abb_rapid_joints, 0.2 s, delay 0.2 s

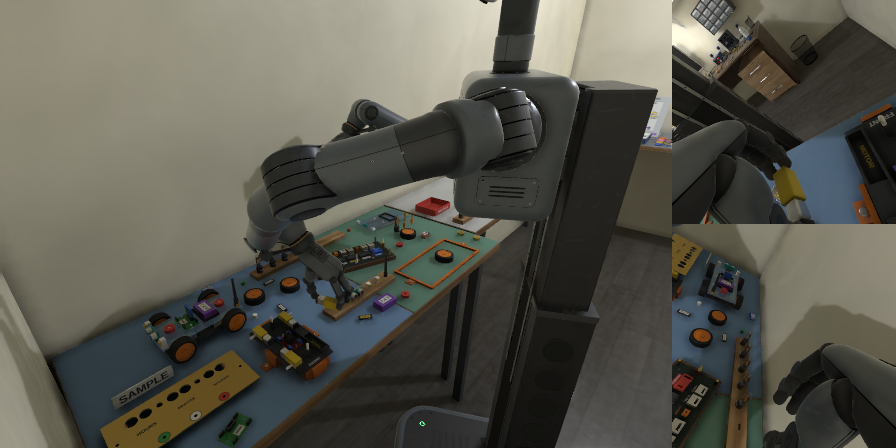R joints -1 49 8 127 62 -81 -6, 492 -322 270, -1 0 -100, 85 53 -1, 27, tips 17 25 123, 25 69 125, 6 69 125, -13 40 67. L joints 72 45 -102 82 -64 80 28, 396 109 97, -1 -13 -99, 98 -19 1, 56, tips 17 -10 124, 27 -83 125, 6 -83 125, -14 -43 57. Torso joints 788. Base. Camera 156 798 632, 27 -87 -42, -96 -28 -4
T_ROB_R: MoveAbsJ [-0.9,48.8,8.1,126.8,62.1,-81.4,-6.3], vmax, fine, tool0;
T_ROB_R: g_MoveTo 27.2;
T_ROB_R: Set_thumb [16.9,25.1,123.4];
T_ROB_R: Set_index [25.5,68.6,124.9];
T_ROB_R: Set_middle [5.6,68.9,124.9];
T_ROB_R: Set_ring [-13.1,40.5,66.8];
T_ROB_L: MoveAbsJ [72.1,44.7,-101.9,82.3,-64.2,79.7,28.3], vmax, fine, tool0;
T_ROB_L: g_MoveTo 56.1;
T_ROB_L: Set_thumb [17.2,-10.3,123.6];
T_ROB_L: Set_index [26.9,-83.2,124.9];
T_ROB_L: Set_middle [5.6,-82.7,124.5];
T_ROB_L: Set_ring [-13.5,-42.5,56.7];
Set_torso [787.5];
Set_base [0.0,0.0,0.0];

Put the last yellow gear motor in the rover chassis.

T_ROB_R: g_MoveTo 26.8;
T_ROB_R: Set_thumb [16.9,24.9,123.4];
T_ROB_R: Set_index [25.2,68.6,124.9];
T_ROB_R: Set_ring [-13.1,40.5,66.9];
T_ROB_L: MoveAbsJ [72.5,48.6,-105.3,81.7,-71.6,83.9,11.9], vmax, fine, tool0;
T_ROB_L: g_MoveTo 41.7;
T_ROB_L: Set_thumb [19.5,-34.5,120.5];
T_ROB_L: Set_index [25.9,-71.5,124.0];
T_ROB_L: Set_middle [5.6,-69.3,121.8];
T_ROB_L: Set_ring [-13.3,-41.7,57.2];
